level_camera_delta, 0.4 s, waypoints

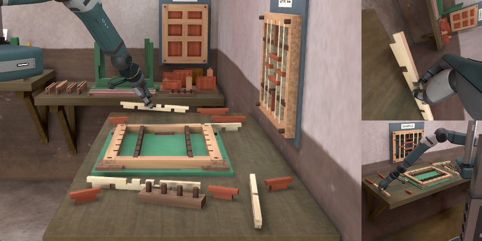R -113 377 1903, 51 86 -1, 2 0 100, 0, tips 15 37 124, 16 59 125, 7 44 71. Base. Camera 413, 0 22 97, 100 -1 0

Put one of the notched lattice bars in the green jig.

R486450481500501500500t501508497i501491497m500500496 B500500499
